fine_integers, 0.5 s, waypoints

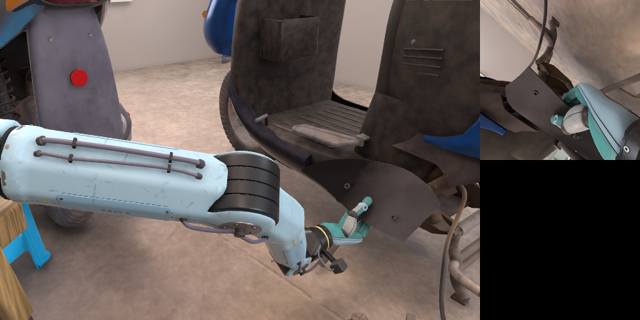R 798 -718 235, 53 -53 67, 39 -55 -74, 5, tips 16 35 124, 21 56 126, 5 54 125, -12 52 121, -27 51 109. Camera -88 -545 744, 90 14 -41, 15 -99 -1
79828,-71780,23541,-4695,9755,-22819,452,1641,3531,12436,2129,5553,12593,497,5411,12488,-1238,5161,12126,-2653,5112,10862

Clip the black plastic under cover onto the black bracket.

80847,-72861,23681,-4413,9496,-22663,0,1754,7636,10135,1895,3069,11316,501,4613,12088,-1147,4588,11853,-2628,5055,10844
